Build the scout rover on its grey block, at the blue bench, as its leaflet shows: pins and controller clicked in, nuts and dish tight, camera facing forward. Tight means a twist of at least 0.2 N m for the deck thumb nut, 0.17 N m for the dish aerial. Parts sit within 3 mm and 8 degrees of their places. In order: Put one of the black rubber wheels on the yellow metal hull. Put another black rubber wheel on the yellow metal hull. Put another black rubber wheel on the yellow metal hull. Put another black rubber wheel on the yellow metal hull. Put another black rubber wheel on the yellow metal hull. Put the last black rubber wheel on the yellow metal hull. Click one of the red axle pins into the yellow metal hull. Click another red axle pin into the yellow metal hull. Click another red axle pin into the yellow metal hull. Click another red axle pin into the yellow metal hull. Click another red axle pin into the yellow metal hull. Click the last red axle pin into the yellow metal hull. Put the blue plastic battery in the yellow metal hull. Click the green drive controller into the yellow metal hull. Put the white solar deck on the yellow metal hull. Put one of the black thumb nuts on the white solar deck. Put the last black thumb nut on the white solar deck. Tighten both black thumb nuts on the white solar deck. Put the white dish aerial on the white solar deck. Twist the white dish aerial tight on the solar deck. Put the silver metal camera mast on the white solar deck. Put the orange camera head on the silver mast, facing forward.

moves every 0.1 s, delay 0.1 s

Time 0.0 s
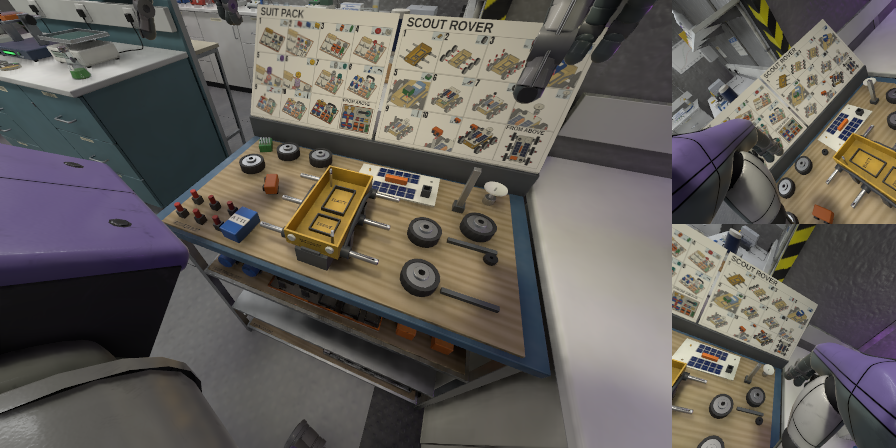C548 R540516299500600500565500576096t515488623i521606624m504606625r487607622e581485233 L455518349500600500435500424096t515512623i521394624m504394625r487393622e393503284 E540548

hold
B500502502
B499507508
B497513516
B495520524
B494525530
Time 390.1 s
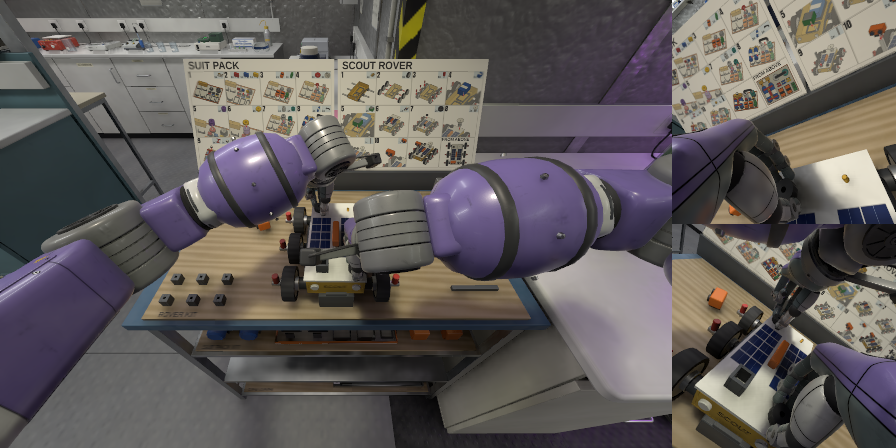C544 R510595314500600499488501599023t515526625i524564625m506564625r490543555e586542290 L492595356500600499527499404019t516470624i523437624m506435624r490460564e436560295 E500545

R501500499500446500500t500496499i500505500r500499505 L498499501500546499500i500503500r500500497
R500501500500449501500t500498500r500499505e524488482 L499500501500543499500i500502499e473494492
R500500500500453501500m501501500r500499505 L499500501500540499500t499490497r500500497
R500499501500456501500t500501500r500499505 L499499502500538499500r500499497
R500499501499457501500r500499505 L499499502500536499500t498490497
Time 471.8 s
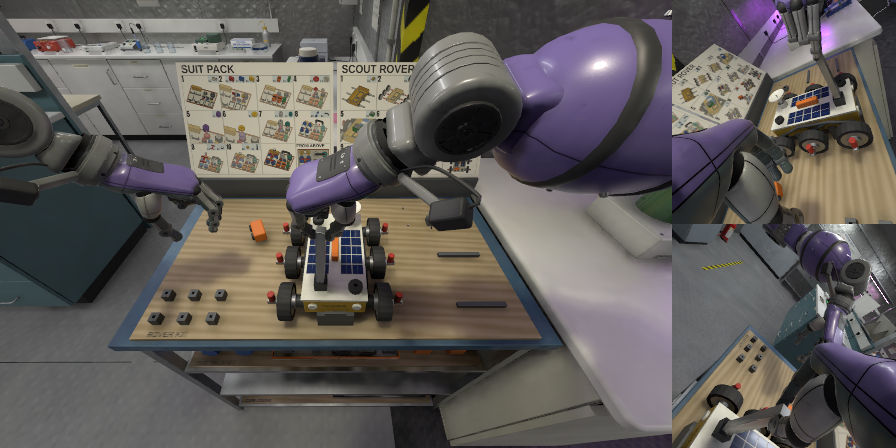C544 R495565307496597525400495506002t517535624i517558626m507545563r490543556e594526285 L441577320500600500413500451040t515481624i524426626m506426625r490460566e380545250 E500545

R498504498
R499505499
R499505500
R500505500
R500505500
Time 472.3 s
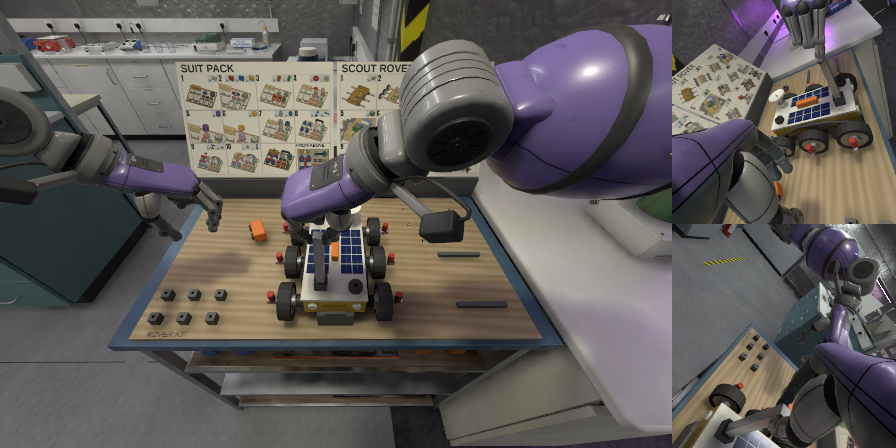C544 R494567306498596527400496506002t517535624i517558626m507545563r490543556e593527286 L441576320500600500413500451040t515481624i524426626m506426625r490460566e380545250 E500545

R500505499
R500505499t501515495i502483494
R500505500
R500505500
R500503500
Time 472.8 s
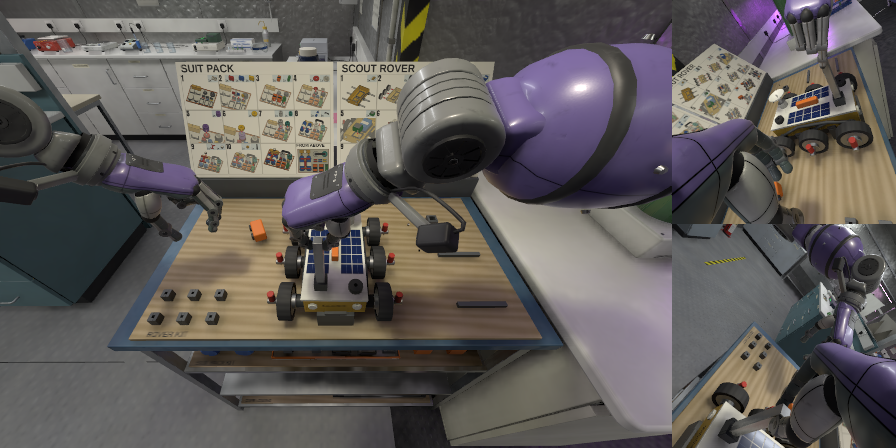C544 R494570306498596526400496506002t516535624i517558626m507545563r490543556e593528286 L441576320500600500413500451040t515481624i524426626m506426625r490460566e380545250 E500545

hold
hold
Rt501508498i501491497 L502505508t500505500i500495500m500494500
Rt501500500i500499500 L505511517500501500500t500508500i500492500m500491500
R500500501t500499500i500501500 L508517526500502500500
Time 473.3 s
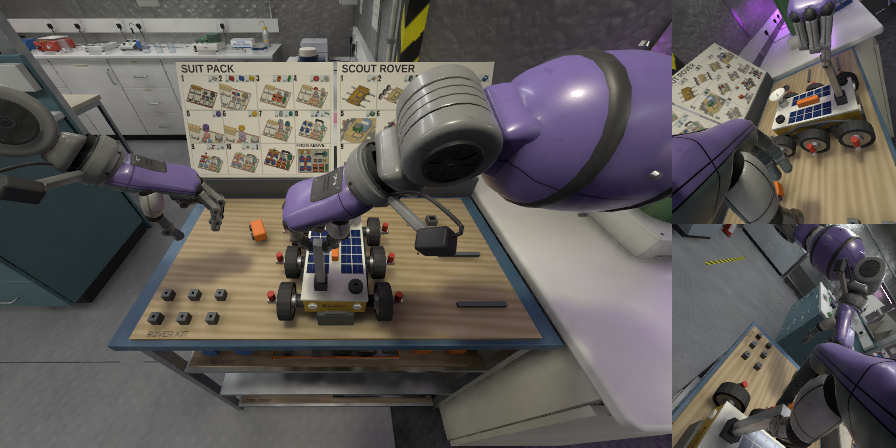C544 R494570306498596527400496506002t516534624i517558626m507545563r490543556e593529286 L441578322500600500413500451044t515483624i524424626m506423625r490460566e380546251 E500545

R500499501t500499500i500502500 L509520532500503500500
R500497500t500498500i500502500 L511525538500503500500m500499500
R500494500t500498500i500502500 L512528543501503500500
R502488501500501500500t500492499i499508499m500498503r500499504 L513528545501503500500
R506482501t499493500i498508499m500497505r500499505 L513528544
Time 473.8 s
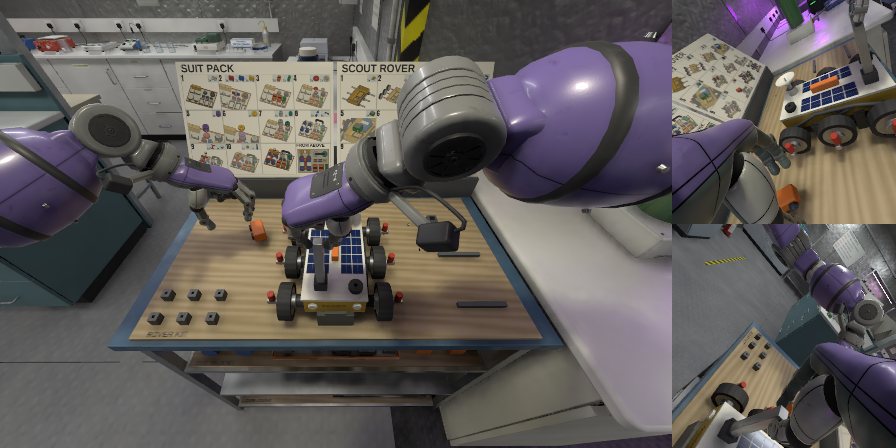C544 R494569306498596526400496506007t516531625i517562626m507545563r490543556e593528286 L447590341500600500410500455056t515488624i524418626m506418625r490460566e391555267 E500545

R516480504498503500500m500500507r500499505 L510527536501502501500
R527479506496505500500m500500506r500499505 L508527527501502501500e524506520
R537482508495507501500m500501505r500499505 L504524516e514504510
R544485510495509501500m500500504r500499504 L501519507
R548492511495510501500 L500512502
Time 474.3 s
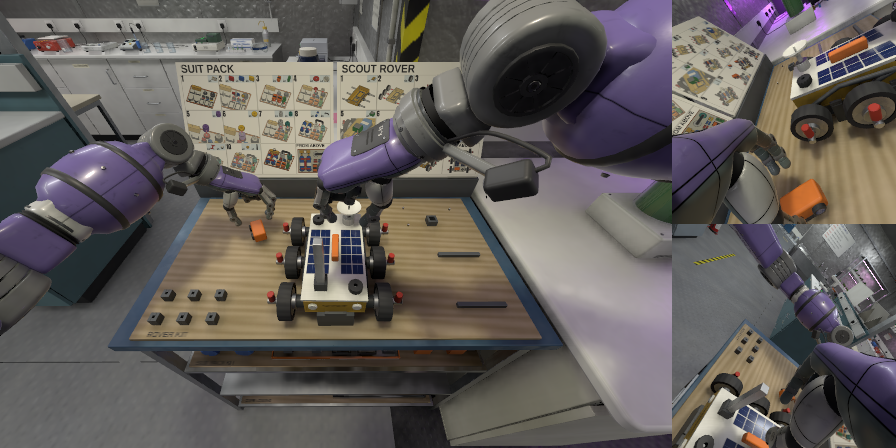C544 R507559308499598521401496515017t515524625i515569625m507543572r490541564e601525280 L451604356500600499409500458056t515488624i524418626m506418625r490460566e405560279 E500545

R551498512494510501500e529504467
R551505512494510500500
R550508512494510500500
R549513511494510500500
R547516511494509501500
